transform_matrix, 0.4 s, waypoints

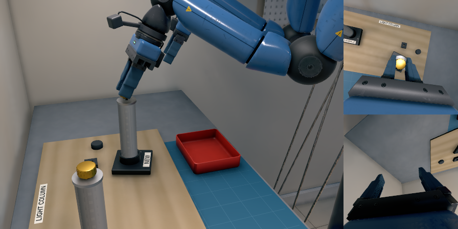R 472 -313 204, 47 -4 -88, 9 100 0, 94. L 604 35 219, 46 10 -88, 20 -98 0, 27. Base. Camera 563 737 484, -9 -90 -43, -100 10 0
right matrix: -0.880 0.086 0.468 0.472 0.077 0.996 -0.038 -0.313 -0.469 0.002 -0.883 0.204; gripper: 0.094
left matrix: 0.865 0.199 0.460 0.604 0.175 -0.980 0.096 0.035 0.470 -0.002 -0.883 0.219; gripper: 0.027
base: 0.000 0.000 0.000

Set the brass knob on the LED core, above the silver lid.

left matrix: 0.865 0.199 0.460 0.603 0.174 -0.980 0.096 0.035 0.470 -0.003 -0.883 0.215; gripper: 0.021
